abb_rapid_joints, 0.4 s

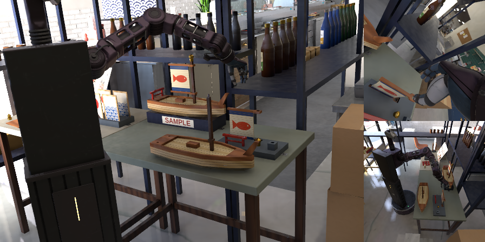R joints 146 58 77 78 -84 -43 -92, 20 -744 277, -18 -10 -98, 36 -93 3, 39, tips 13 14 104, 20 65 105, 5 65 105, -8 34 55, -18 33 50. Torso joints 703. Base. Camera -1334 80 629, 88 -36 -30, -40 -91 -8
MoveAbsJ [145.6,57.9,76.6,77.8,-83.7,-42.6,-92.4], vmax, fine, tool0;
g_MoveTo 39.0;
Set_thumb [12.7,13.5,104.1];
Set_index [20.0,65.2,105.3];
Set_middle [5.3,65.0,105.5];
Set_ring [-8.3,33.9,55.2];
Set_little [-17.8,32.8,50.4];
Set_torso [702.5];
Set_base [0.0,0.0,0.0];

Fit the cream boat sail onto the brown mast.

MoveAbsJ [146.7,67.3,84.3,70.5,-81.5,-37.3,-106.3], vmax, fine, tool0;
g_MoveTo 39.3;
Set_thumb [12.8,13.0,105.0];
Set_little [-17.6,32.8,50.5];
Set_torso [703.4];
Set_base [0.0,0.1,0.0];
